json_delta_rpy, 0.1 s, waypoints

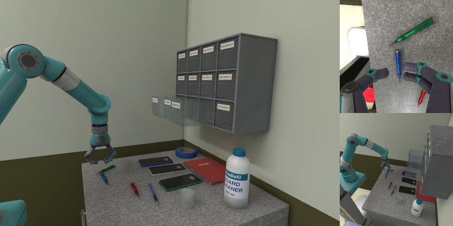R 255 -326 56, 0 0 -100, 19 -98 0, 21, tips 0 -19 108, 10 17 109, -10 17 109. Camera -521 -312 372, 92 -35 -15, -35 -94 2

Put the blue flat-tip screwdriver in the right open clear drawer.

{"arm": {"position": {"x": 0.0, "y": 0.0, "z": -10.0}, "rotation": {"roll": 0.0, "pitch": -0.1, "yaw": -0.1}, "thumb": {"thumb_x": 0.0, "thumb_y": 0.2, "thumb_z": 0.0}, "index": {"index_x": 0.0, "index_y": 0.3, "index_z": 0.2}, "middle": {"middle_x": 0.0, "middle_y": 0.3, "middle_z": 0.2}}}
